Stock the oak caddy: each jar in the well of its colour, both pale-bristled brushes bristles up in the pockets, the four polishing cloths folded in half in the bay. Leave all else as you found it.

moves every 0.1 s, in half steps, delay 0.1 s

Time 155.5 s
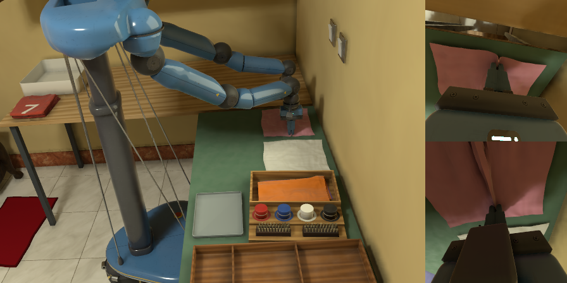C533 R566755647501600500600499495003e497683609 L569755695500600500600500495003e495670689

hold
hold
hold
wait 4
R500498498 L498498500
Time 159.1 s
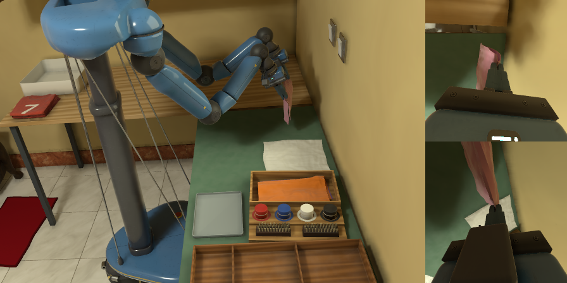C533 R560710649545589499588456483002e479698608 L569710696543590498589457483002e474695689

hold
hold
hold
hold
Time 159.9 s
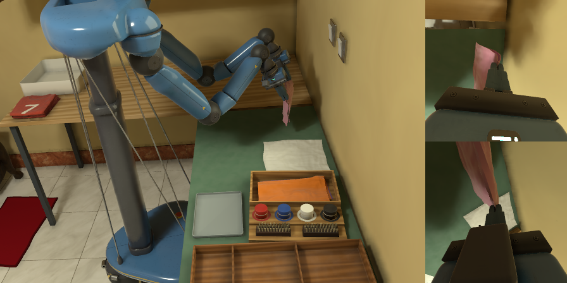C533 R561710642545589497587456479002e478698605 L572710689543590496588457479002e477695686

B500500455
B500500447
B500500440
B500500434
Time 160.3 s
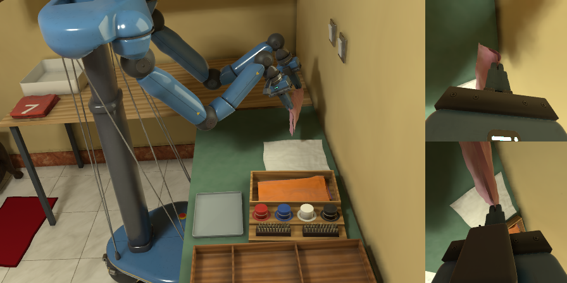C533 R562710617544589490583456465002e474698594 L581710662542590490583457465002e485695674

B500500429
B500500425
B500500423
B500500421
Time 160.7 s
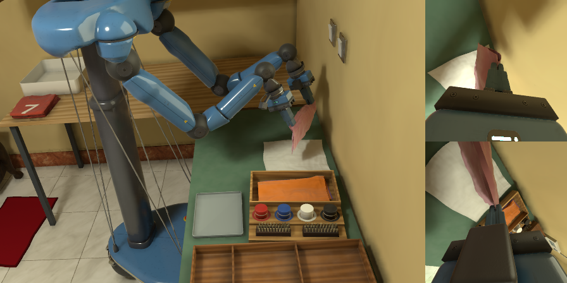C533 R556710582540589480573456448002e465698579 L584710622539590480573457447002e494695654

B500500420
B500500422
B500500425
B500500429
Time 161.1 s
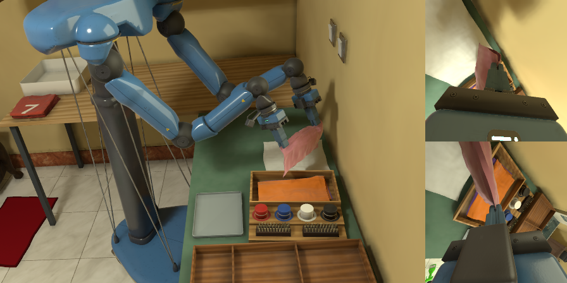C533 R542710548534589471558456432002e453698566 L579710579533590472559457431002e499695632

B500500434
B500500440
B500500448
B500500455
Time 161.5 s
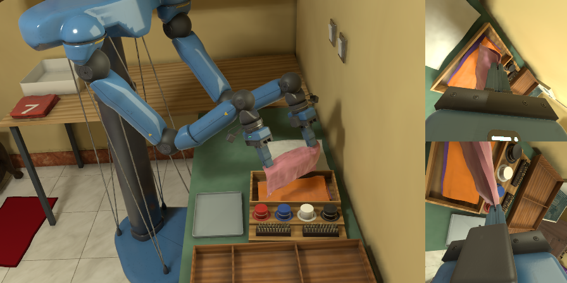C533 R525710524529589465545456422002e441698559 L567710548527590466545457422002e499695615

B500500464
B500500474
B500500484
hold
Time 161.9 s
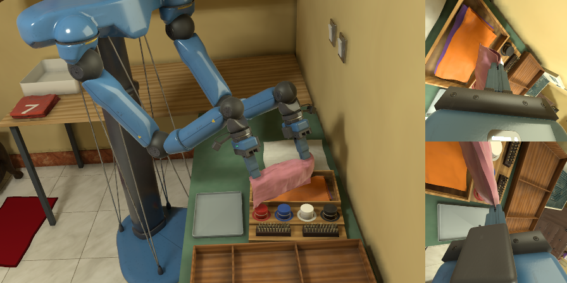C533 R516710514526589463538456419002e435698556 L560710534524590464538457418002e498695607

hold
hold
hold
hold
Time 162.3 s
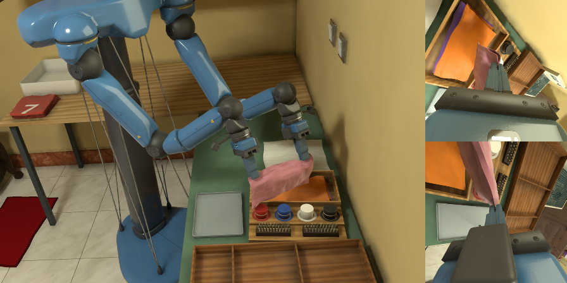C533 R516710514525589463538456419002e435698556 L560710535524590464538457418002e498695607

hold
hold
hold
R502500504500502500500 L504500500500502500500
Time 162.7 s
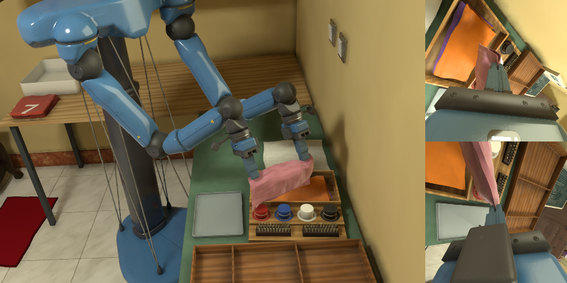C533 R516710514525589463538456419002e435698556 L560710534524590464538457418002e498695607

R505500510502506498500 L508500499502506498500
R507498517504510496500 L516498499504510496500
R510498523504514496500 L524498496503514494500
R514498527503520494500 L527498492503518494500
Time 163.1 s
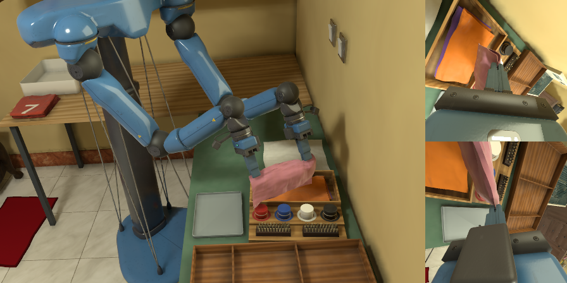C533 R518710517525590463531456415002e436698557 L563710534524590464531458415002e500693606

R517498531505522492500 L527500490505522494500
R515500531505522492500 L527500486505524492500
R514500527505524494500 L525498482505524492500
R514500527505528492500 L522500476505526492500
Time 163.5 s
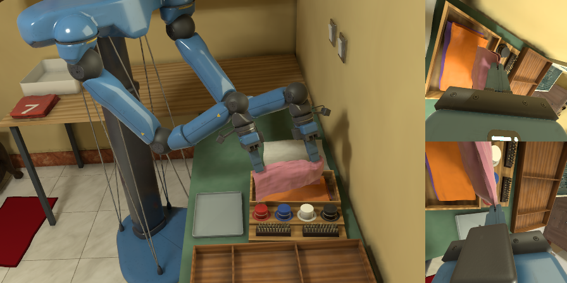C533 R521710524524589462513458410002e439696560 L569710531522591464513460409002e504688604

R514502527505528492500 L520502472503528490500
R514504525503526492500 L516502475503526492500
R512506519503522494500 L512504479503522494500
R507514509504512498500 L505514486504512496500
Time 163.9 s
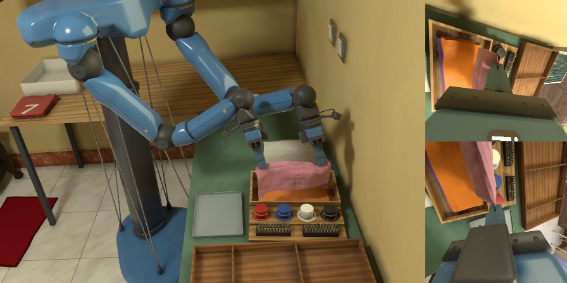C533 R525711529521589461492461408002e441695563 L573712525520591463492463407002e507683601

R500522500504504500500 L501522492502504496500
R498522494 L500522494502502498500
R498516494502500500500 L500516496
R498508498502500500500 L500506498
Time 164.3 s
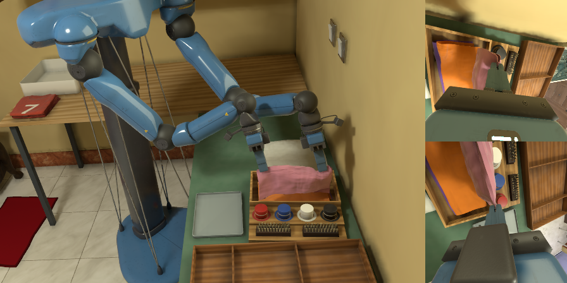C533 R525715528521590462491463408002e441695563 L573716524520591464491465407002e507683600

hold
hold
hold
hold
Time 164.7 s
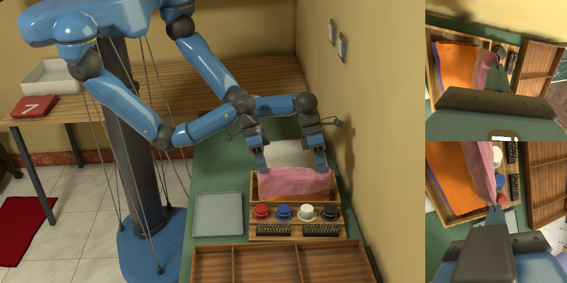C533 R525716529521590462491464407002e440696563 L573716524520591463491465407002e507683600

hold
hold
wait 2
R498500496 L500500496
R498500494 L499502490
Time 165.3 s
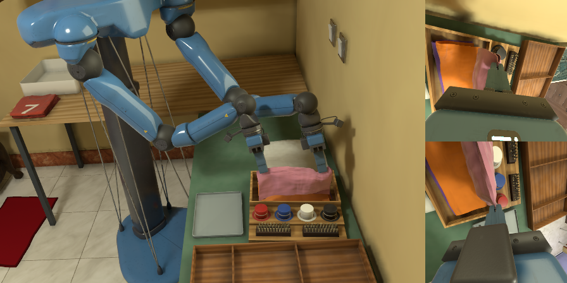C533 R525716528521590462491463407002e440696562 L573716524520591463491465407002e507683600

R497502490 L499504482
R499506486 L498510480
R497512488 L499516484
R498516494 L499518492
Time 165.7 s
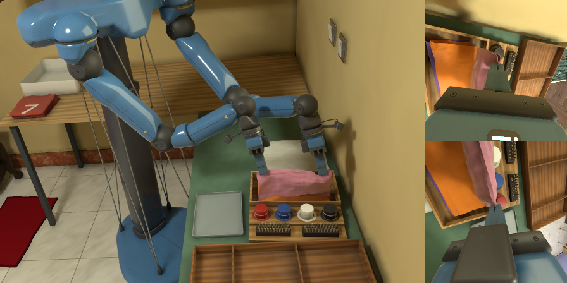C533 R524717526521590462491463407002e440696561 L572718520520591464491465407002e507681598

R498520500 L500522498
R498522502 L500526502
R499524506 L501524508
R499524510 L501522512
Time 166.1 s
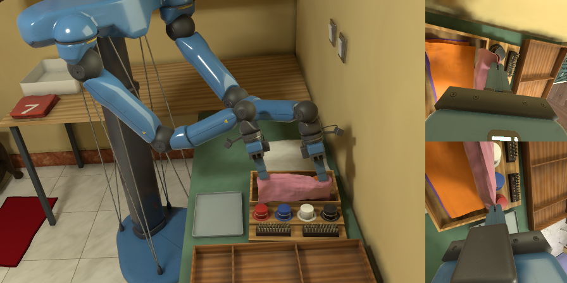C533 R524721526521590462491463407002e438697562 L572723520520591463491465407002e506683599

R501520514 L501518516502500500500
R501514518 L504514520
R500512522502500500500 L504510524
R500510526 L502510526
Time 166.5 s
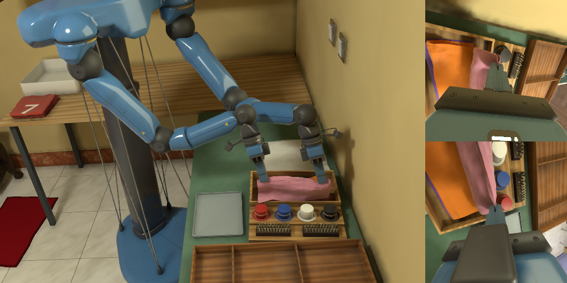C533 R525726529521590462491464407002e437698563 L573727523520591464491465407002e506685601

R502510526502500500500 L502510528502500498500
R502510526 L504508528
R500512524502500500500 L504512526502500500500
R500514522 L504512522
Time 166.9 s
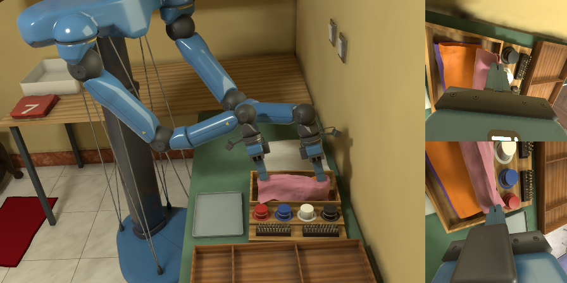C533 R525728535521591464491465407002e437699566 L573729529520591465491466406002e505689605

R502514522 L502514522
R502514522502500500500 L502514522502500498500
R502516522 L502516522
R500518520 L502518522502500500500
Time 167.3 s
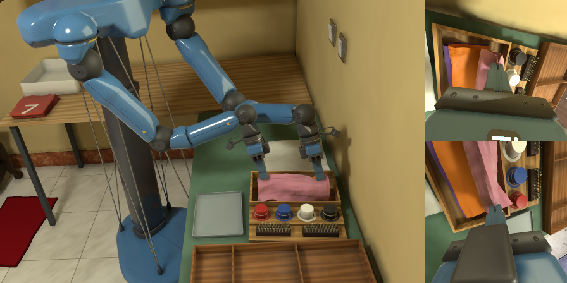C533 R526731539521591465491466406002e436699567 L574732534521592466490467406002e503692608

R500516520 L504516522
R502516520502502500500 L504516520
R502516520 L504518520502500500500
R502516520502500500500 L502518520
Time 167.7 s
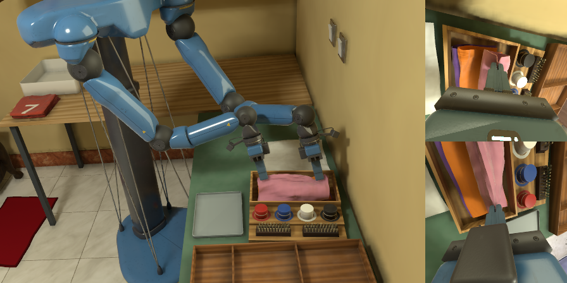C533 R526735544521591465490467406002e436700569 L574736539520592467491468406002e503694611

R502518520504500500500 L502516520504500498500
R500518520504500500500 L502516520
R500518520 L501518518
R502520520504500500500 L503518518502500500500
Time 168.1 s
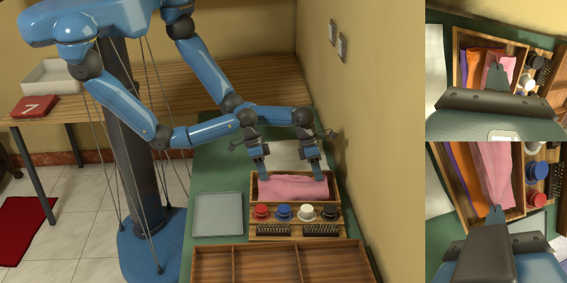C533 R527739548521592467490469406002e435700570 L574740543521593469491470405002e502696613

R501520518 L504518520504500500500
R501520516504500500500 L502518520506500500500
R499520516506500500500 L501518516
R499518516 L501518514504500498500
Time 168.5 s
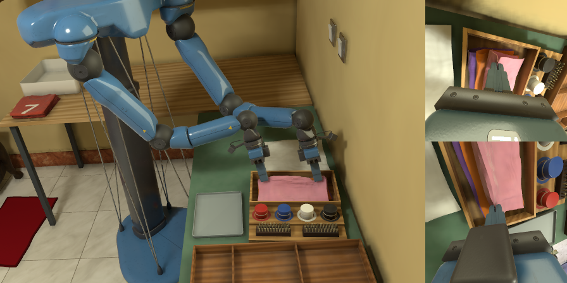C533 R527744552522593470490471405002e435700571 L575744547521594471491473404002e501697615

R499514512504500500500 L501514512504500498500
R501508508 L501506508
L502502504
hold
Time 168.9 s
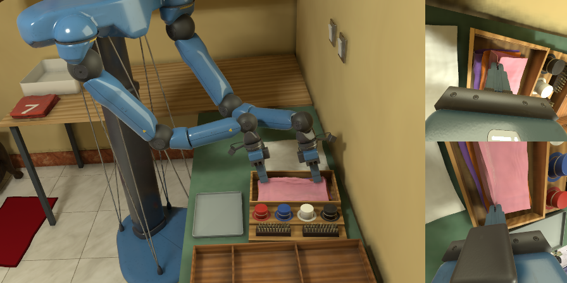C533 R527747554522593472490473404002e435700571 L575747549521594473490475404002e501697615

hold
R498500500 L500498500
R498500500500500500514 L500498500500500500514
hold
hold
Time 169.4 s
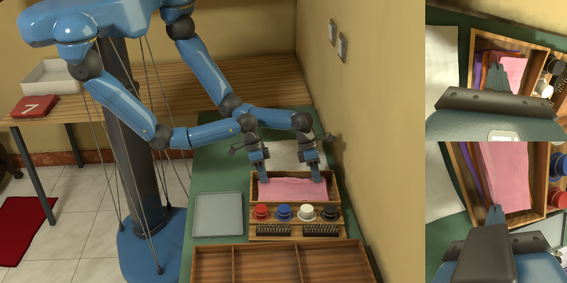C533 R527747554522593472490473404006e435700571 L575746549521594473491475404010e501697615

hold
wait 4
L498500498
hold
hold
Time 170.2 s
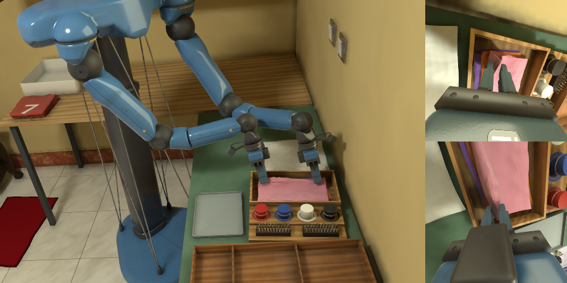C533 R527747554522593472490473404016e435700571 L575747549521594473490475404016e501697615

hold
R500490504 L500490506
R501480510 L501480510
R501462512 L499464512502500500500
R499450510502500500503 L499450510504498500503
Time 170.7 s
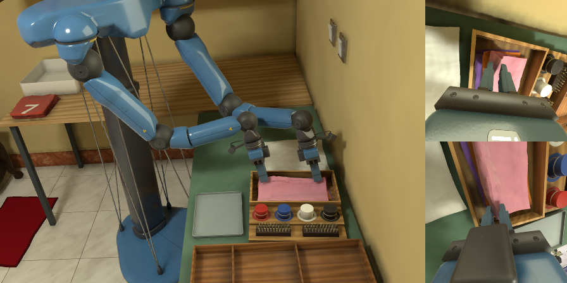C533 R527744555522594472490474404016e435700572 L575744550521594473490475404016e501698616

R496450504506496500500 L494450504506496501500
R492460495508492501511 L488460499506492501511
R484474475506484505500 L482474496506484503500
R477486460505478508510 L475488494505478508509
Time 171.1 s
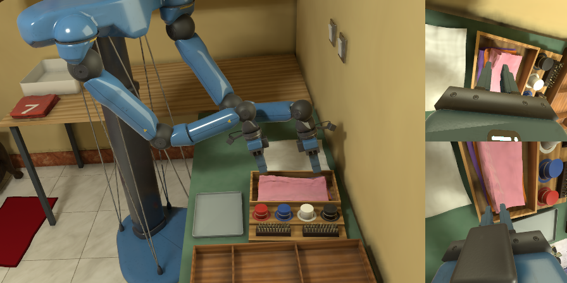C533 R526734555522595477495478403027e436700570 L574734551522595478495479402027e501697614

R469494444505476508500 L471494492505476508500
R466498435503474508506 L467496489505474508506
R468498434503474508500 L465498487505474508500
R473498438503474508500 L465498489503474508500
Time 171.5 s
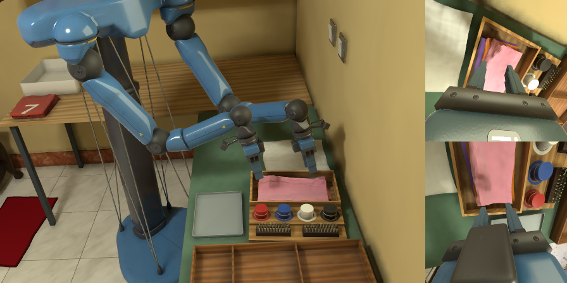C533 R520733543520597484515481403042e432702563 L567733549520597485515482403042e499696610

R477500442501472508500 L465500491501472508500
R481500443501470508500 L465502491501470510500
R481500445499470508500 L463500489501470510500
R481500445499470508500 L461500489499470508500
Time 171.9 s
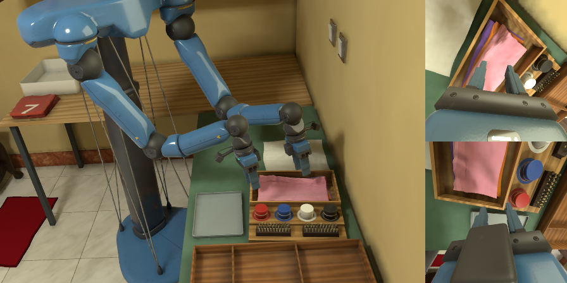C533 R515733530518598489537483409042e432701557 L559733547516598490537485408042e496696608

R483500445499470510500 L459500489499470508500
R483500445499472510500 L459500489501470510500
R485502445501470508500 L457502488501470510500
R487502445501470508500 L457502488499470508500
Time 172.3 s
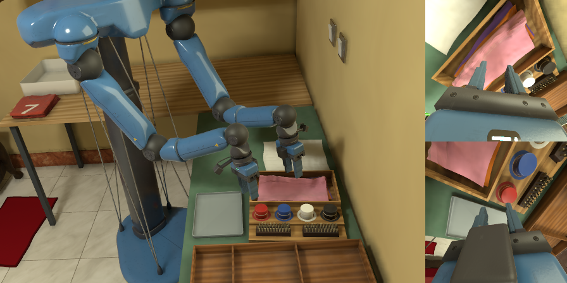C533 R511733518513599492558486419042e433698551 L550733544511599493558488420042e494697607

R488502447499472508500 L455502488499472508500
R490500451499474508500 L459502489501474508500
R495500462499480506500 L469500493500480506500
R498500476498488502500 L480500496498488504500
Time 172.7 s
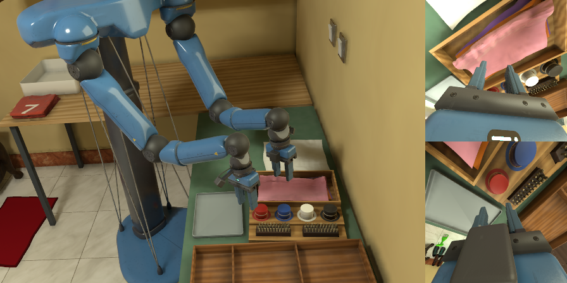C533 R509734506508600495574490433042e435695545 L541734542507600495574492433042e491698606

R497500490500494502500 L490500499
hold
hold
L500500500
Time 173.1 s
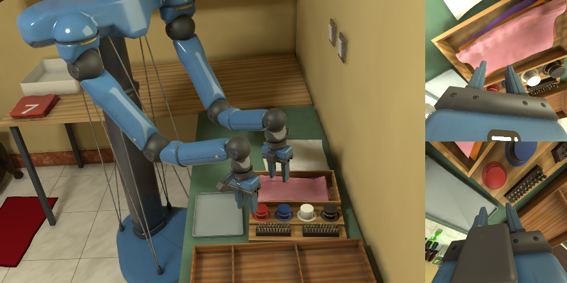C533 R508734504507600495577491437042e436694544 L539734541506600494577492436042e490698606

R500500500 B500500501
B500500507
B500500519
B500500533
B500500546
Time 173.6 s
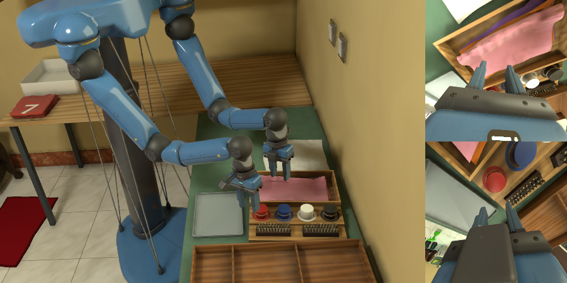C533 R513734508508600495579491439042e440694546 L542734546506600495579492439042e491698611

B500500557
B500500565
B500500570
B500500572
